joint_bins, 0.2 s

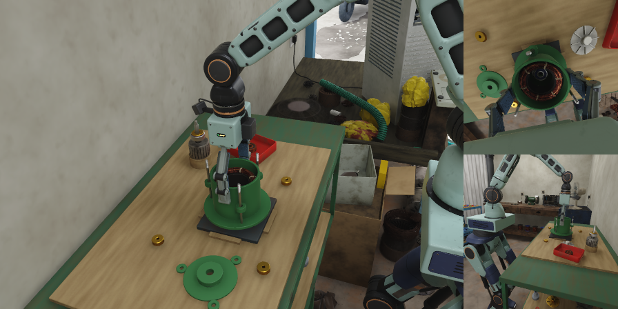R joints -24 25 -17 104 9 52 3, 499 91 116, 0 0 -100, 1 -100 0, 113. Torso joints 376. Base. Camera 203 735 683, 35 -75 -57, -92 -37 -7

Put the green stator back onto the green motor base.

128 128 128 128 128 128 128 237 128 128 128 128
